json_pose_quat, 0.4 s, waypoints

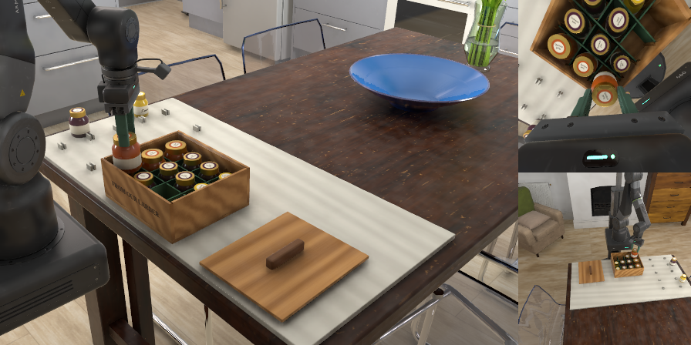R 344 85 163, 0 0 -100, -68 -73 0, 47. Base. Camera -188 -888 697, 59 63 -50, 74 -67 2
{"arm": {"position": [0.344, 0.085, 0.163], "rotation": [0.000, -0.930, 0.367, -0.002], "gripper": 0.047}, "base": [0.000, 0.000, 0.000]}

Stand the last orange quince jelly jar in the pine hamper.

{"arm": {"position": [0.344, 0.085, 0.115], "gripper": 0.037}}
